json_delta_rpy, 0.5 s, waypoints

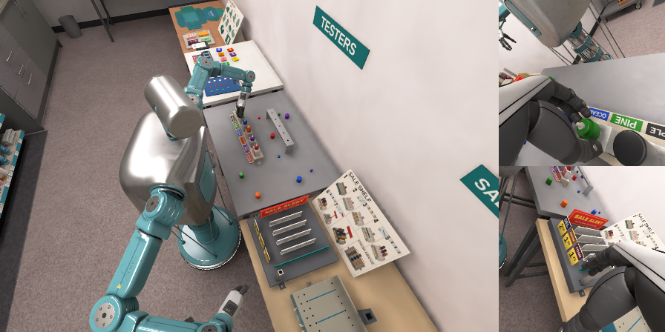R 280 -484 188, 0 0 -100, 51 86 0, 96, tips 15 -12 123, 21 106 124, 4 106 125. L 248 554 100, -1 -4 -100, 24 97 -4, 35, tips 15 -21 124, 24 -72 126, 6 -71 125. Base. Camera 355 -535 1114, -4 56 -83, 100 4 -2

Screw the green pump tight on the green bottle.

{"right": {"position": {"x": -0.1, "y": 0.1, "z": 0.1}, "rotation": {"roll": 0.1, "pitch": 0.0, "yaw": -0.1}}, "left": {"position": {"x": -0.5, "y": 0.0, "z": 0.4}, "rotation": {"roll": 1.0, "pitch": -0.4, "yaw": 63.2}, "thumb": {"thumb_x": 0.2, "thumb_y": 0.6, "thumb_z": 0.0}, "index": {"index_x": -0.3, "index_y": -0.5, "index_z": 0.0}, "middle": {"middle_x": 0.0, "middle_y": -0.2, "middle_z": 0.0}}, "base": {"forward": -0.2, "left": 0.2, "turn_left": 0.0}}
